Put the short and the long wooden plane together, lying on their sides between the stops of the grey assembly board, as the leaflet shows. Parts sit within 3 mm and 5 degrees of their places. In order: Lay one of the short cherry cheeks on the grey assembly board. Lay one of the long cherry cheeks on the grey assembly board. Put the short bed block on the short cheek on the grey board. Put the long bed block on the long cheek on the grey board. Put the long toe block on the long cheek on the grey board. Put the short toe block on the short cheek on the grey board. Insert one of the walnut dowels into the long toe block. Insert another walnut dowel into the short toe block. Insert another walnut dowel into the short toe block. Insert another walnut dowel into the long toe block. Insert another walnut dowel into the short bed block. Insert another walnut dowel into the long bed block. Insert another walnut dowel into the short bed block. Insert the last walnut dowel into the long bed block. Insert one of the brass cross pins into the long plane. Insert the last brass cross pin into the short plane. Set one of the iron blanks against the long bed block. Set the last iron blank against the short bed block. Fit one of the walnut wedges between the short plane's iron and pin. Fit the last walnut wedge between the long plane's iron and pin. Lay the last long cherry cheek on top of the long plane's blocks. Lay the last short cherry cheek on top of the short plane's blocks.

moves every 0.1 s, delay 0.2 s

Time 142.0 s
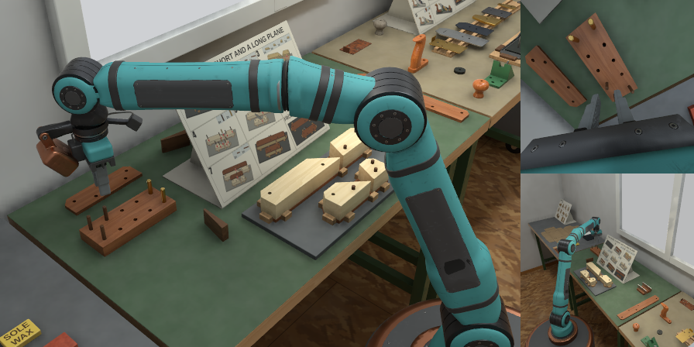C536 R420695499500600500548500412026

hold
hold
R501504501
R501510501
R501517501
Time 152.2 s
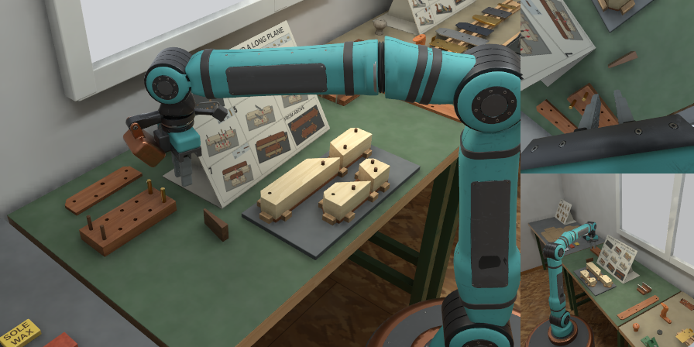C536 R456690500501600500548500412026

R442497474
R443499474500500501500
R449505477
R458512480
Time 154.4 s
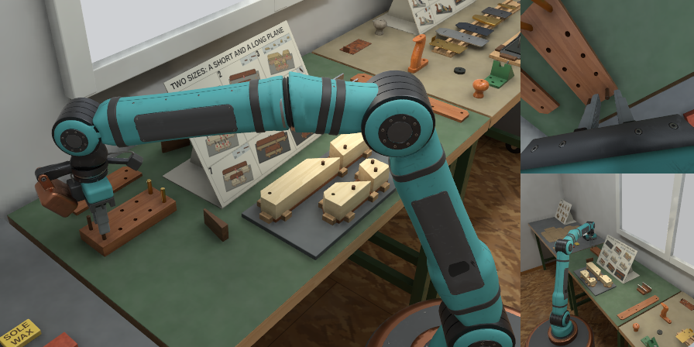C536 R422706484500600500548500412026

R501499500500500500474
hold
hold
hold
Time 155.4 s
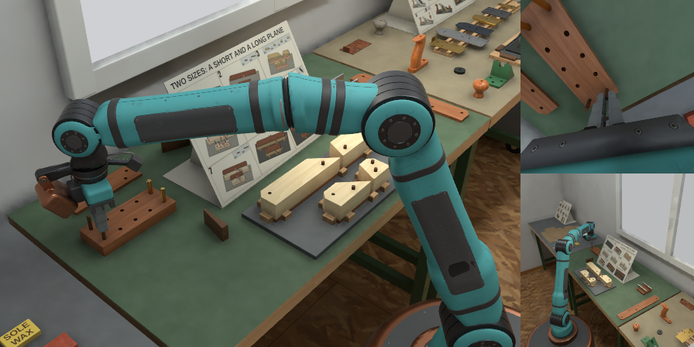C536 R421705484500600500548500412007

R526470505
R539475508
R551481511
R557487512
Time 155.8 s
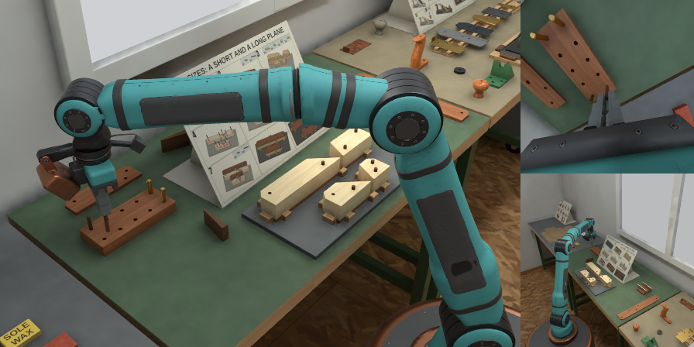C536 R427694485500600500548500412007

R559491512
R560492513
R560492513
R560492513
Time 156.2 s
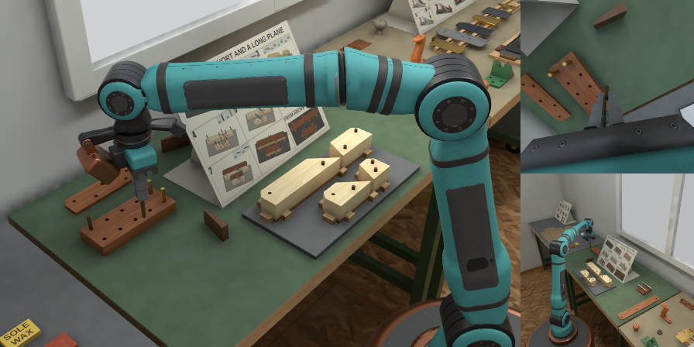C536 R448690490500600500548500412007

R560492512
R560492512
R560491512
R559492512
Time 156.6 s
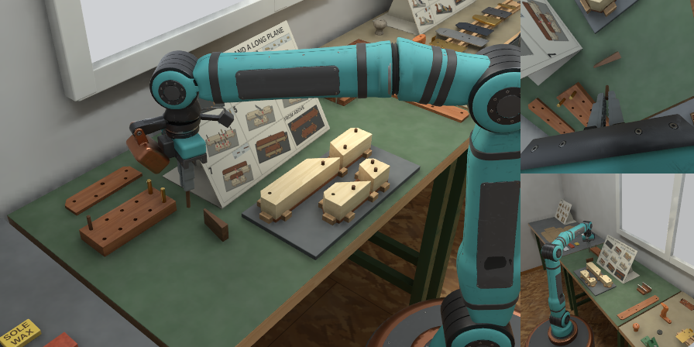C536 R470687494500600500548500412007

R559492513
R559492512
R560492512
R560492512
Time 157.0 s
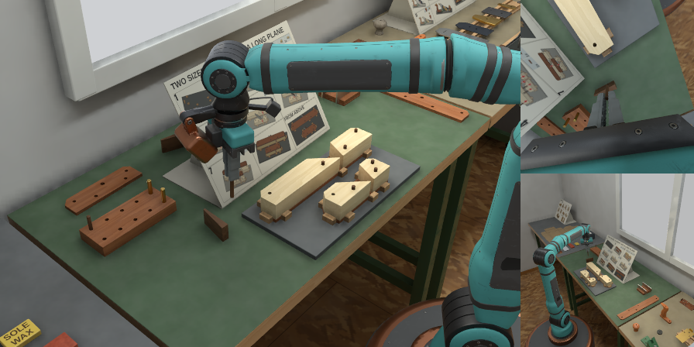C536 R492685499500600500548500412007

R560492512
R559492512
R559493512
R558496512
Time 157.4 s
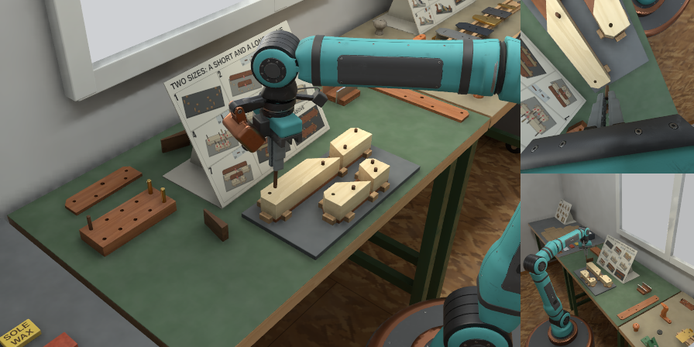C536 R514682504499600500548500412007

R551503510
R541510508
R526515506501499499500
R514516503
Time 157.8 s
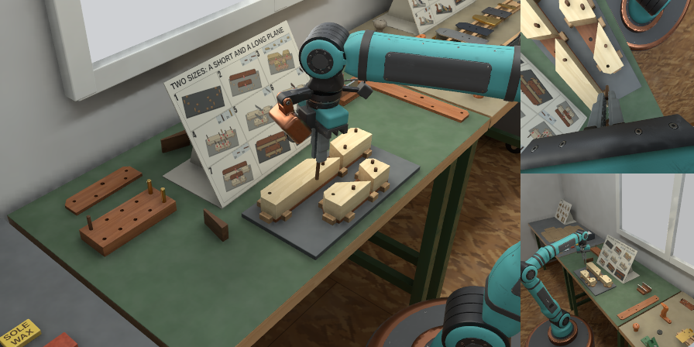C536 R534682508499600500548500412007

R505511501
hold
hold
hold
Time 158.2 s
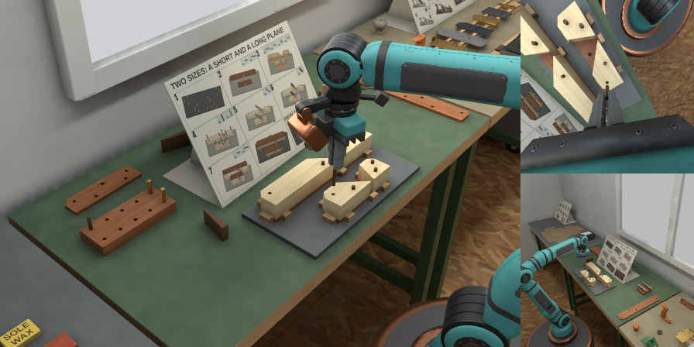C536 R539687509500600500548500413007

R501504500500500499500
R501509500499500498500
R501512500499500498500
R501511500
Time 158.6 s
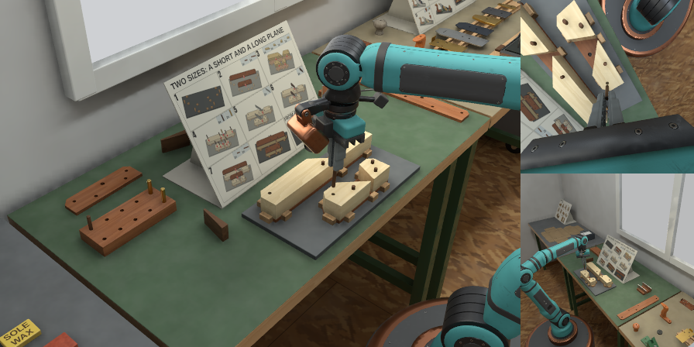C536 R539689509502600500548499413007

R501508500
R501506500
R501507500
R501510499
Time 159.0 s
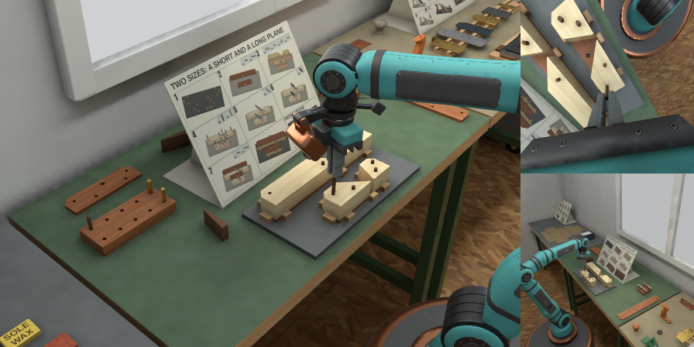C536 R539693509503600500548498413007

R501514499
R501517500
R501516500
R501515500
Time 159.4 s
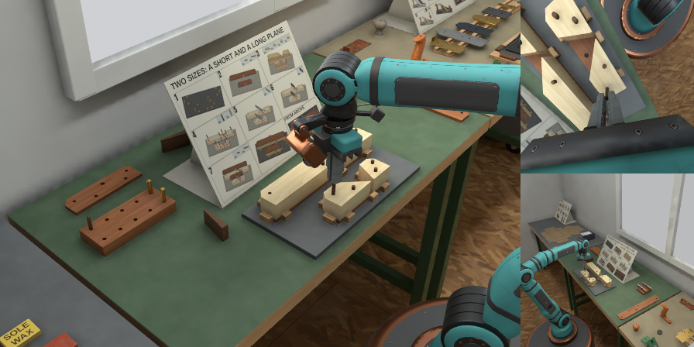C536 R539698509503600500548498413007

R500511500
R501508500
R501506500
R501505500
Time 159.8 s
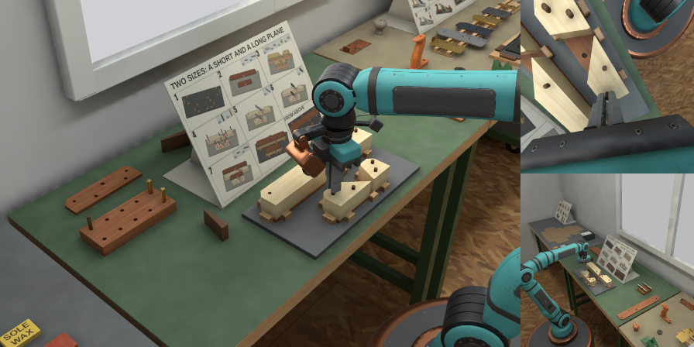C536 R539703509503600499548498413007

R501504500
R501503500
hold
hold
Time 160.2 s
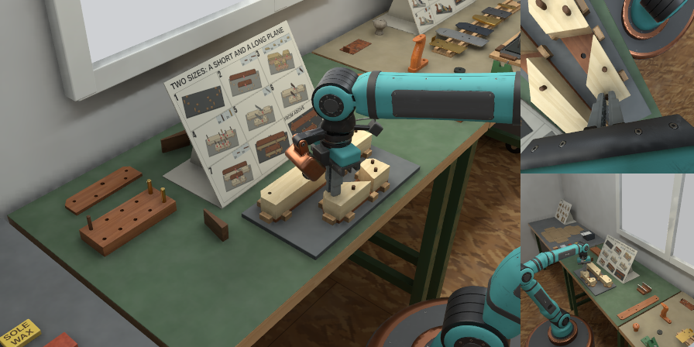C536 R539705509503600499548498413007

R501500499500500500510
hold
hold
hold
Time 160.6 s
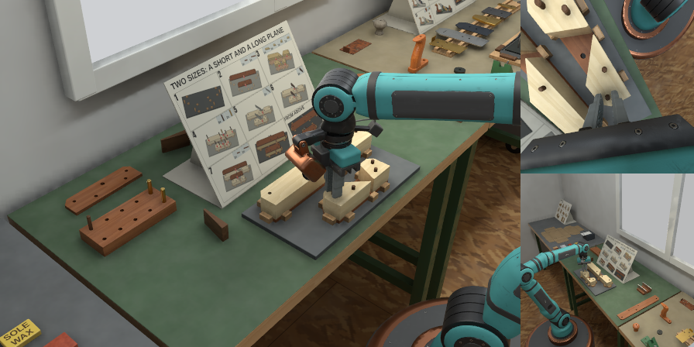C536 R539705509503600499548498413017

hold
hold
hold
R500490500
R497481500
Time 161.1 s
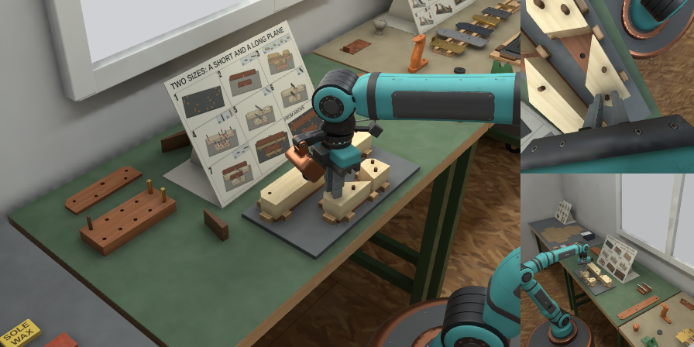C536 R539705509503600499548498413017

R487475498
R475475496
R460480494
R449486493
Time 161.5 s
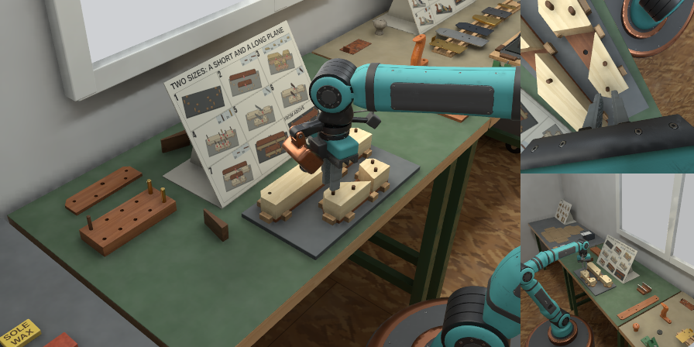C536 R535697508502600500548498413017

R442492492
R441495492500500500509
R441496492500500501500
R441496491
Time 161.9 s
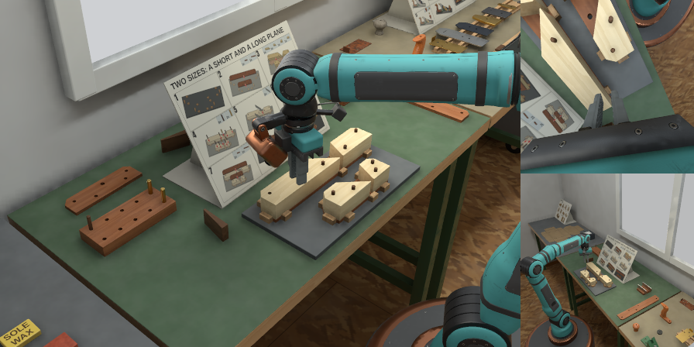C536 R514693506503600500548498412023

R441496491
R441496491500501501500
R441496492
R441495492
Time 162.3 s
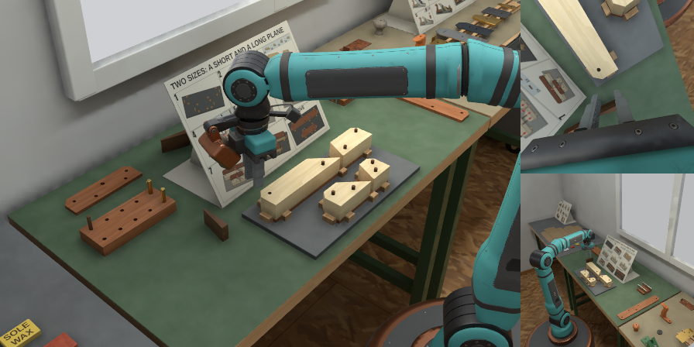C536 R492692503503600500548499412026

R441496492
R441496491500500502500
R441496491
R441495491
